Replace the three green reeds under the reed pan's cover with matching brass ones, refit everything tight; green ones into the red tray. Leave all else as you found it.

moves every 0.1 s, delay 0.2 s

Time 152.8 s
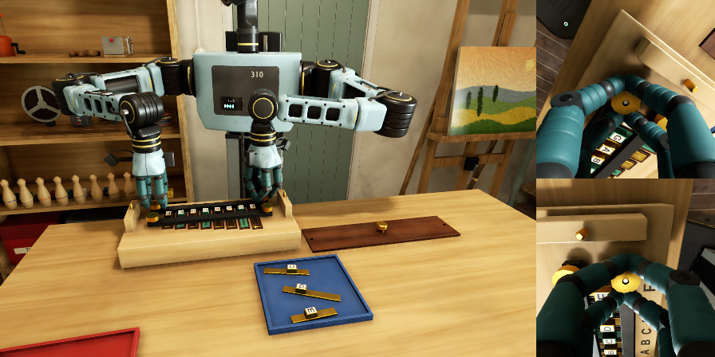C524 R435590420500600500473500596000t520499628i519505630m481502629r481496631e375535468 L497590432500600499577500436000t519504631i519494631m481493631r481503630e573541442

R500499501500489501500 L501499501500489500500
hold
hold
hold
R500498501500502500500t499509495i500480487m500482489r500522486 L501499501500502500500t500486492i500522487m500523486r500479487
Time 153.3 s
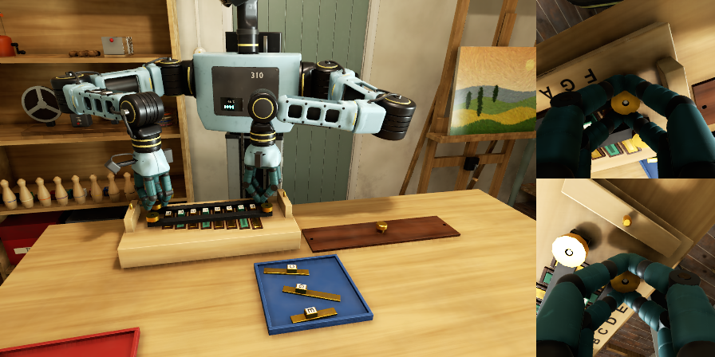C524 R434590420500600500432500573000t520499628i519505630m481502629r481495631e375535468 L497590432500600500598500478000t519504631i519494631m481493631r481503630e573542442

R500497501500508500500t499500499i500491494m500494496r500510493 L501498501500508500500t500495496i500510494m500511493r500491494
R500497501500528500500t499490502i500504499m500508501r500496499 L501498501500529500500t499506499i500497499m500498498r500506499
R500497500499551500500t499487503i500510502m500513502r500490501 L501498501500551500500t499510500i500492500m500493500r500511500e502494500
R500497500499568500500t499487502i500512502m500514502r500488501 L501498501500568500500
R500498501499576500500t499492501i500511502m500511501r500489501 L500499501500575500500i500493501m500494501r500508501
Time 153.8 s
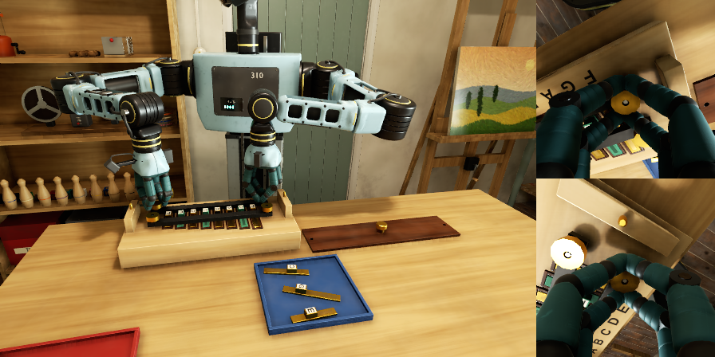C524 R434590420500600500439499579000t519496629i519504629m481503629r481496630e375535468 L497590432500600500595500470000t519506630i519493630m481492630r481505630e573542442

R500500501500578500500t500498500i500506501m500504500 L500500501500577500500t500502501i500497501r500503501
R501500501500578500500t500501500i500501500m500499500r500499500 L500499501500578500500
R501499501500578500500i500498500m500498500r500502500e501502499 L501499501500578500500
R501499501500578500500 L501499501500579500500
R501499501500578500500 L500500501500579500500
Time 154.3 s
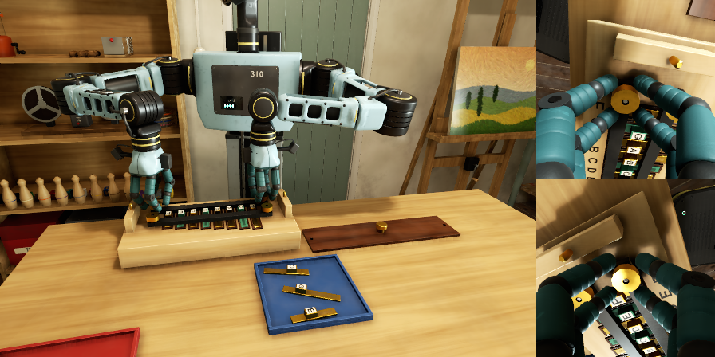C524 R434589420500600500536500593016t518484631i519517631m481516631r481483631e375536468 L497589432500600500524500403013t518515631i519485631m481485631r481515631e573540442

R500500501500578500500e501502499 L500500501500578500500
R500500501499578500500 L500500501500578500500e501494499
R500499501499578500500 L500499501500578501500m500501500
R501499501499579500500 L501499501500578501500
R501499501500579499500e500501500 L501499501500578501500
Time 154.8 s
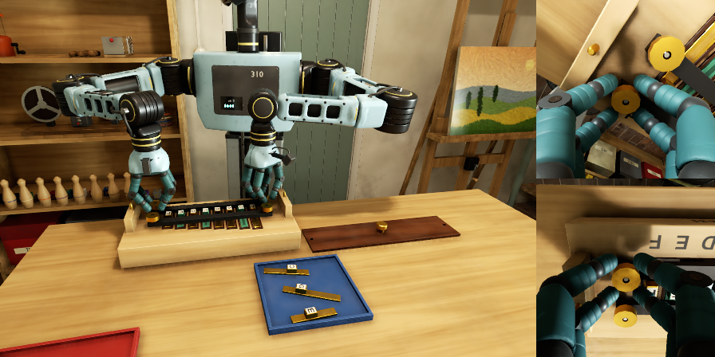C524 R434589420499600500600501510013t518485631i519515631m481515631r481485631e375536468 L497590432500600500424500435014t518515631i519485631m481485631r481515631e573538441

R501499501500578499500 L501499501499578500500
R500500501500578500500 L500499501499578500500
R500500501500578500500 L500499501499579500500
R500500501500578500500 L500500501500579500500
R500499501499578500500e500501500 L501500501500578500500
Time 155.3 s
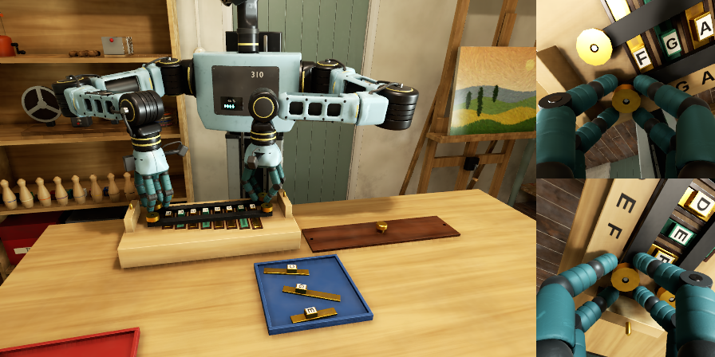C524 R434589420500600500553500415013t518485631i519515631m481515631r481485631e375537468 L497589432500600500408500539014t518515631i519485631m481486631r481515631e573536441

R501499501499578500500 L501500501500578500500
R501499501499578500500 L501499501500578500500e501495500
R501499501500578500500 L500499501500578500500
R500500501500578500500 L500500501500578500500
R500502501500574500500 L500502501500574500500
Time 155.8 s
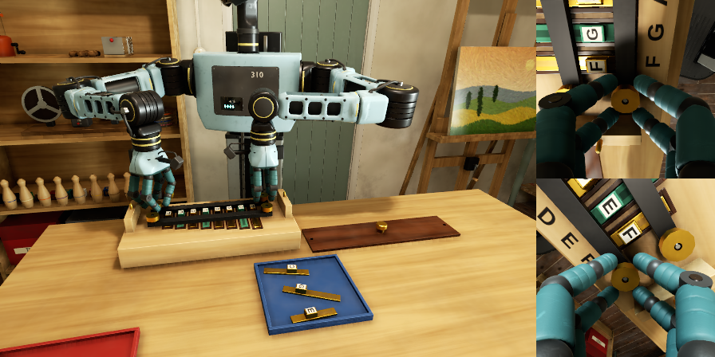C524 R434589420500600500448500415013t518485631i519515631m481515631r481485631e375538468 L497589432500600500494500600014t518515631i519485631m481486631r481515631e574535441

R500502501499554500500 L500502501500554500500
R500500501499530500500 L501501500500530500500
hold
R501500501500503500500
R501500501 L500499501
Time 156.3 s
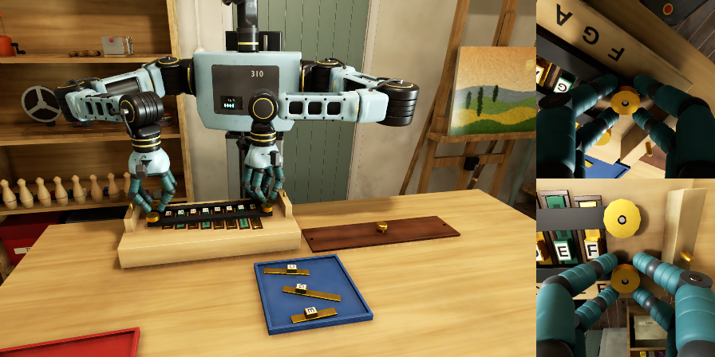C524 R434590420500600500401500487013t518485631i519515631m481515631r481485631e375540469 L497590432500600500574500567014t518515631i519485631m481486631r481515631e573534441

hold
hold
hold
R500499501500498500500t500505500i500495500m500495500r500505500 L501500501500498500500t500494500i500506500m500505500r500495500
R500499501500496500500 L501500501500496500500
R500499501500495500500t500505500i500494500m500495500r500505500 L501500501500495500500t500494500i500506500m500505500r500495500
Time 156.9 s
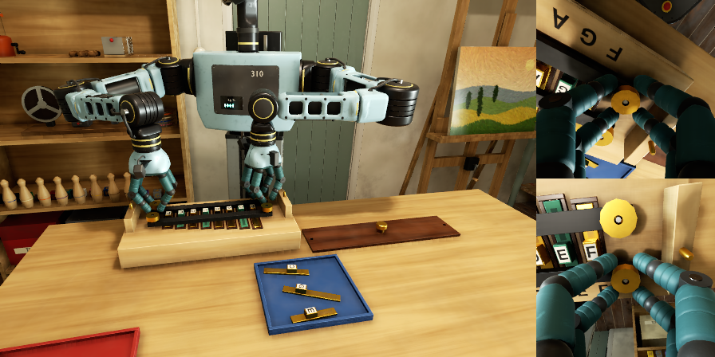C524 R434590420500600500401500490013t518485631i519514631m481515631r481485631e375540469 L497590432500600500576500565013t518515631i519485631m481486631r481515631e573534441

R500499501500494500500t500505500i500494500m500495500r500505500 L500499501500494500500t500498500i500506500m500505500r500495500
R500499501500494500500t500499500i500494500m500495500r500505500 L500499501500494500500t500500499i500501500m500505500r500495500
R500500501500490500500t500501500i500499500m500499500r500501500 L500499501500490500500t500498499i500502499
R501500501500471500500t500507497i500490495m500491496r500510496e500497499 L501500501500472500500t500491496i500511494m500510495r500491495
R501500501500450500500t500513494i500483490m500484491r500517491 L500500501500450500500t500487495i500519491m500516491r500484491
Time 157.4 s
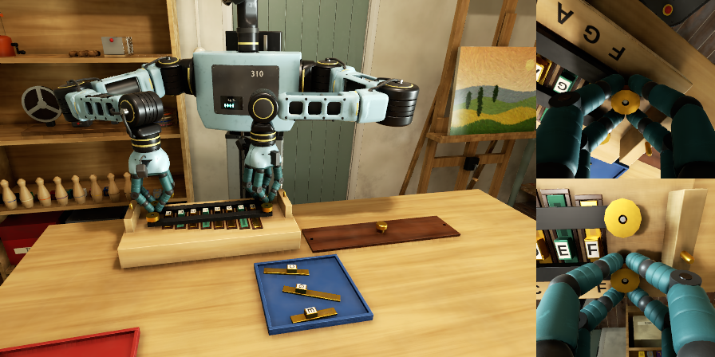C524 R434590420500600500402500482002t519490631i519508632m481509632r481491632e375540469 L497590432500600500571500571003t519510631i519491632m481492632r481508632e573534441

R501499501500433500500t500512494i500482490m500483491r500518490 L500500501500433500500t500487494i500520489m500518489r500482489e501501500
R500498501500426500500t500511494i500481489m500483490r500518489 L500499501500426500500t500488494i500519489m500517489r500483490
R500498501500424500500t500512494i500479488m500482489r500520488 L501498502500423500500t499488493i500519488m500519488r500482489
R500498501500423500500t500513493i500477486m500480488r500522487e500496499 L501498502500423500500t499487493i500520487m500520488r500481488
R500498501500423500500 L501498502499423500500
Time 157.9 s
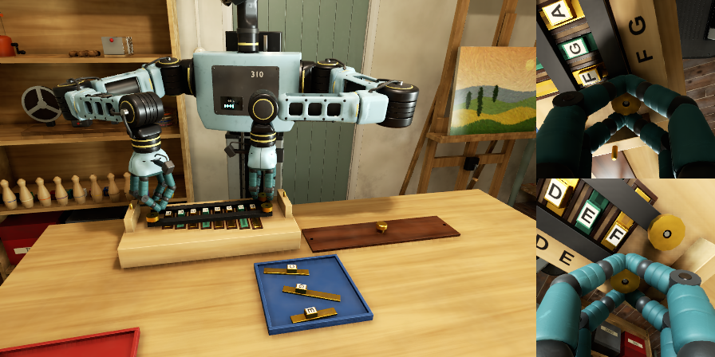C524 R434590420500600500441500419000t519495629i519506630m481505629r481494630e375539469 L497590432500600500503500600000t519504629i519497629m481497629r481503629e573535441

R500498501500423500500m500480488 L500498501500423500500
R500498501500423500500e500495499 L500498501500423500500
R500499501500422500500 L500498501500423500500
R500499501500422500500 L500498501500423500500
R500499501500422500500 L500499501500422500500e500501500
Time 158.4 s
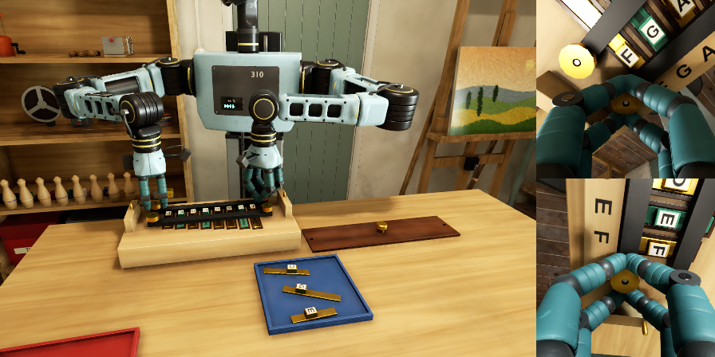C524 R434590420500600500544500410000t519495629i519505630m481505629r481494630e375538468 L497590432499600500412499548000t519504629i519497629m481497629r481502629e574537441

R500498501500423500500 L500499501500422500500
R500498501500423500500 L500498501500422499500
R500499501500423500500e500495499 L500498501500423499500
R500499501500423501500 L500499501500423500500
R500499501500423501500 L501499501500423500500
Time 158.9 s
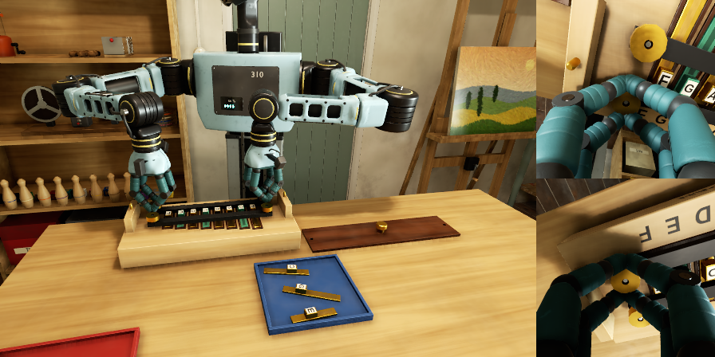C524 R435590420500600500600500499000t519495629i519505630m481505629r481494630e375537468 L497590432500600500417500444000t519504629i519497629m481496629r481502629e574538441

R500498501500423500500 L501499501500423500500
R500499501500422500500 L501499501500423500500
R500499501500422500500e500498500 L501499501500423500500
R500499501500423500500 L501499501500423500500
R500499501500423500500 L501499501500422500500
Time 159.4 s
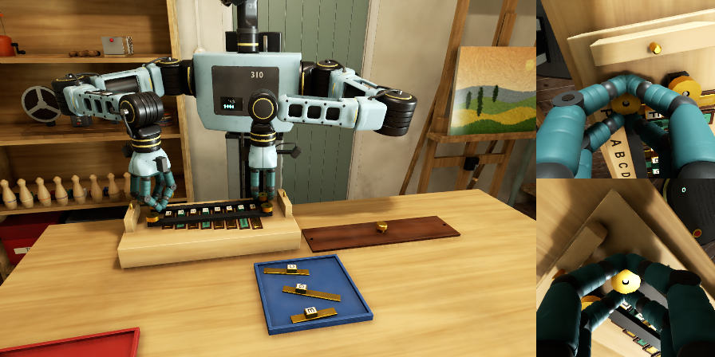C524 R434590420500600500547500588000t519495629i519505630m481505629r481494630e375536468 L497590432500600500511500401000t519504629i519497629m481496630r481502629e573540442

R500499501500423500500 L501499501500422500500
R500499501500427500500e500496499 L501499501500426500500e500503500
R500499501499447500500 L501499501500447500500
R500499501499470500500
L501499501500489500500
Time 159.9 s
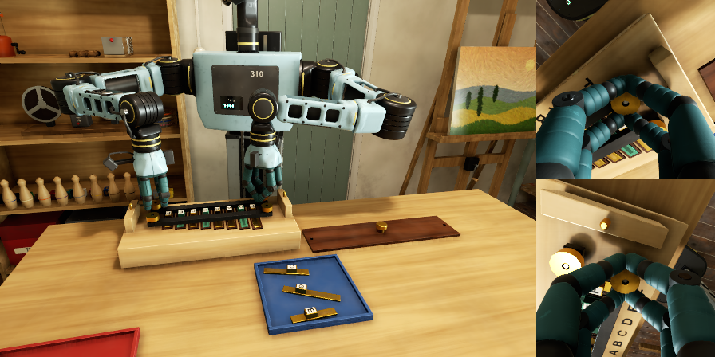C524 R434590420500600500445500584000t519495629i519505630m481505629r481494630e375535468 L497590432500600500593500463000t519503629i519497629m481496630r481502629e573542442

Rt499511495i500480489m500483491r500519490 Li500521487
Rt499508496i500484491m500487493r500515492
hold
R500498501500501500500t500507497i500486493m500488494r500513493 L501498501500501500500t499489494i500518489m500518488r500484490
R500497501500503500500t500501499i500495497m500497498r500505497 L501497501500503500500t499498498i500507496m500508495r500495497
R500497501500517500500t500494501i500505500m500506501r500495500 L501497501500517500500t499508501i500493500m500494500r500507501
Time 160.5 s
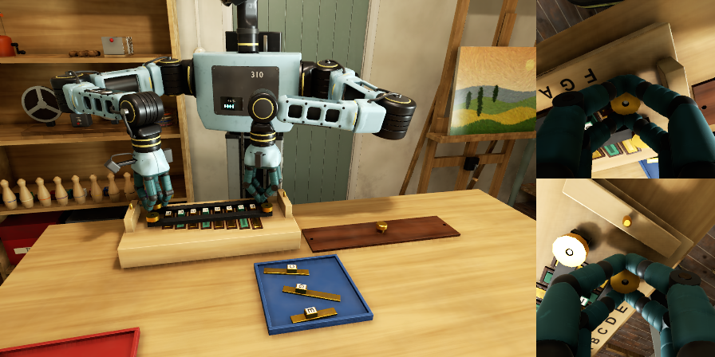C524 R434590420500600500432500573000t519495629i519505630m481505629r481494630e375534468 L497590432500600500598500479000t519503629i519497629m481496630r481502628e573542442

R501497500500540500500t500492502i500509501m500510502r500492501 L501497501500540500500t499512503i500488502m500489502r500512503
R501498501500561500500r500492501 L501497501500561500500t499512503i500488502m500488502r500513503
R501499501500573500500t500496501m500507501r500493501 L500499501500573500500t500507501i500490501m500490502r500511502
R500500501500576500500m500503500r500498500e501501499 L500500501500577500500t500502500i500496501m500493501r500504501
R500500501500577500500m500501500 L500500501500578500500t500499500i500499500m500499500
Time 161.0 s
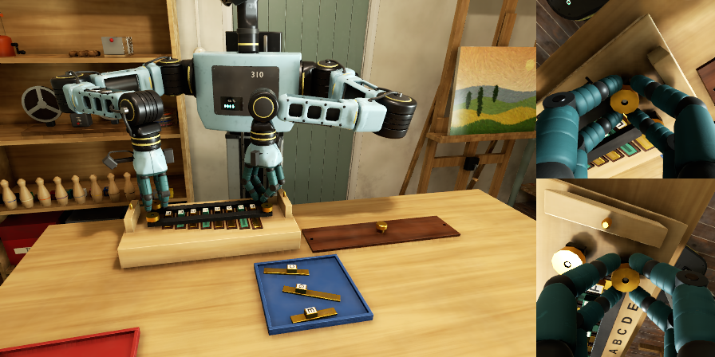C524 R434589420500600500462500592009t519487631i519512631m481512631r481487631e375535468 L497589432500600500584500446009t518513631i519488631m481488631r481512631e573541442

R500499501500578500500 L500499501500578500500i500502500m500502500r500498500
R501499501500578500500m500499500 L501499501500578500500t500499500
R501499501500578500500e501501499 L500499501500578500500
R501499501500578500500 L501500501500578500500
R500500501500578500500 L500500501500578500500
